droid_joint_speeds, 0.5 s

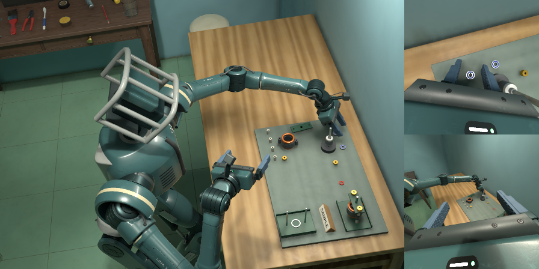R joints 60 28 -14 123 -86 78 -11, 385 -49 432, 22 94 -25, 96 -17 21, 110. L joints 62 51 -60 58 -105 56 -7, 647 446 49, 52 -7 -85, -15 -99 -1, 46. Torso joints 359. Base. Camera 596 -992 1635, -22 63 -75, 97 23 -10

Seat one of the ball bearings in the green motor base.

[0.00, 0.00, 0.00, 0.00, 0.00, 0.00, 0.00, 0.00, -0.05, 0.15, 0.01, 0.25, -0.01, 0.02, 0.12, 0.58, 0.000, 0.000, 0.000, 0.000]
